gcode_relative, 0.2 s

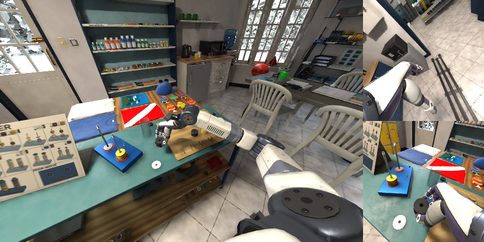R 564 -152 102, -11 46 -88, 98 21 -1, 25, tips 15 19 124, 15 74 125, 6 44 63, -10 42 57, -22 42 51. L 101 731 304, -1 0 -100, 12 -99 0, 96, tips 15 12 123, 21 -106 124, 4 -106 125, -13 -107 122, -28 -104 102. Base. Head -28 37. Camera 127 -41 555, 71 -38 -60, -47 -88 0

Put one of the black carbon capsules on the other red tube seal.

T1 G91 G1 X22.4 Y36.5 Z21.7 A0.0 B0.0 C0.0 S10.1
